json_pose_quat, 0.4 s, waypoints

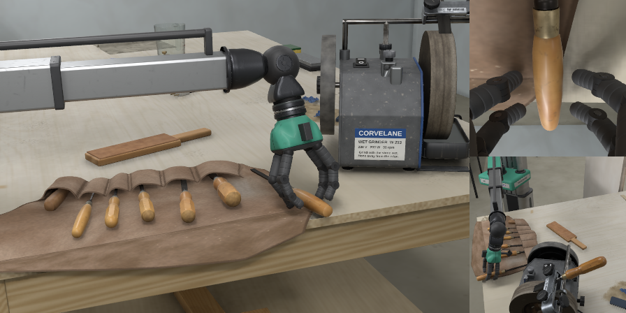R 902 608 25, 31 -17 -94, 61 79 6, 46, tips 18 -31 146, 18 31 146, -18 30 146, -18 -31 146. Camera 1333 -482 506, -45 83 -32, 89 46 -3
{"arm": {"position": [0.902, 0.608, 0.025], "rotation": [0.174, 0.322, 0.930, -0.030], "gripper": 0.046, "thumb": [0.018, -0.031, 0.146], "index": [0.018, 0.031, 0.146], "middle": [-0.018, 0.030, 0.146], "ring": [-0.018, -0.031, 0.146]}}

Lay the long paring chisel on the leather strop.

{"arm": {"gripper": 0.034, "thumb": [0.018, -0.023, 0.146], "index": [0.018, 0.025, 0.146], "middle": [-0.018, 0.024, 0.146], "ring": [-0.018, -0.025, 0.146]}}
